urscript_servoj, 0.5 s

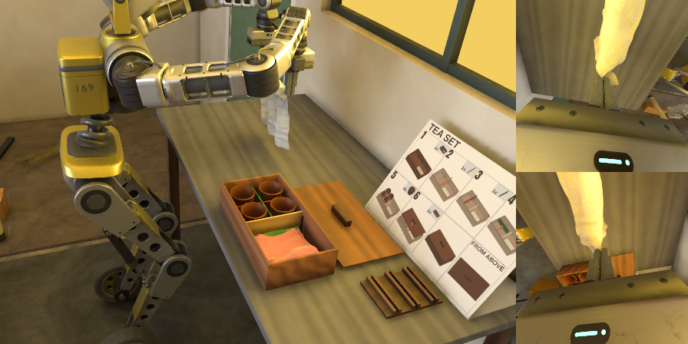R joints 101 28 -84 81 -82 103 -38, 496 -127 251, 0 0 -100, 100 5 0, 2. L joints 106 21 -90 79 104 -99 -29, 488 80 253, 0 0 -100, -100 -4 0, 1. Torso joints 364. Base. Camera -58 -1337 803, 31 79 -53, 94 -32 7
servoj([1.7691, 0.4841, -1.4666, 1.4099, -1.4267, 1.7942, -0.6661]) # right
rq_move(251) # right
servoj([1.8514, 0.3721, -1.5772, 1.3773, 1.8114, -1.7196, -0.5100]) # left
rq_move(252) # left
set_torso([0.364])
set_base([0.000, 0.000, 0.0000])

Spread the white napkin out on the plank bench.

rq_move(255) # right
rq_move(255) # left
set_base([0.000, 0.000, 0.0001])
